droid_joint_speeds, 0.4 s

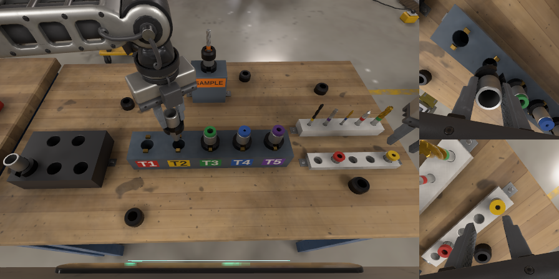R joints 96 83 -117 96 -91 69 -138, 371 -472 94, 0 0 -100, -48 -88 0, 38. L joints 86 31 -92 110 -94 88 -70, 390 82 170, -1 0 -100, 52 -86 -1, 32. Torso joints 479. Base. Head 0 57. Camera 110 -1 518, 54 0 -84, 0 -100 0

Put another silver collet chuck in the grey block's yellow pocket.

[-0.11, -0.04, -0.04, -0.16, 0.05, -0.16, -0.12, 0.65, -0.01, -0.02, -0.01, -0.01, -0.01, -0.01, 0.01, 0.80, 0.000, 0.000, 0.000, 0.000, 0.00, 0.00]
